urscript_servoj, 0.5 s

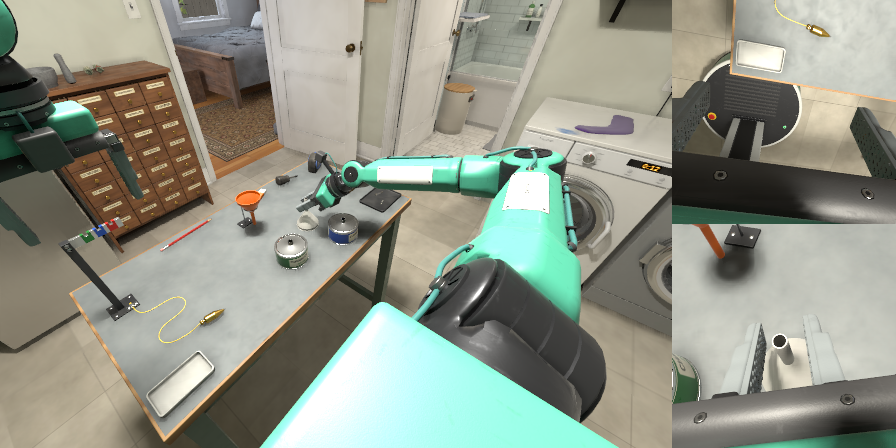R joints 24 84 -40 95 108 -26 147, 613 -543 77, 72 31 -62, 41 -91 1, 30. L joints 97 1 -66 79 93 -115 81, 544 -93 366, 0 0 -100, 0 -100 0, 110. Torso joints 597. Camera 107 -69 597, 47 -59 -66, -78 -63 0
servoj([0.4181, 1.4612, -0.7041, 1.6623, 1.8869, -0.4522, 2.5704]) # right
rq_move(186) # right
servoj([1.6998, 0.0106, -1.1445, 1.3787, 1.6220, -2.0130, 1.4079]) # left
rq_move(0) # left
set_torso([0.597])

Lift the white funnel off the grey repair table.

servoj([0.4252, 1.4676, -0.7012, 1.6681, 1.8844, -0.4613, 2.5814]) # right
rq_move(255) # right
servoj([1.6990, 0.0178, -1.1452, 1.3863, 1.6200, -1.9959, 1.4021]) # left
